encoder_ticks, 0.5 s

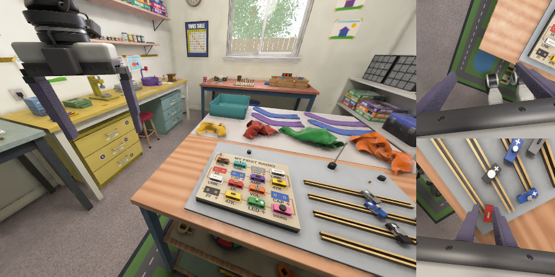R joints 81 132 -73 118 -80 96 -31, 146 -567 76, 1 0 -100, 31 -95 0, 29. L joints 139 19 -121 70 -44 97 -140, 486 147 277, 0 0 -100, 0 -100 0, 128. Torso joints 198. Base. Camera 157 -20 429, 83 -19 -53, -22 -97 0
2974,3554,1215,3392,1142,3142,1699,29,3634,2268,666,2843,1550,3156,459,128,198,0,0,2048

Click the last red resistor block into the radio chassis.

2980,3579,1189,3366,1129,3129,1667,29,3634,2268,666,2844,1549,3155,460,128,199,0,0,2048
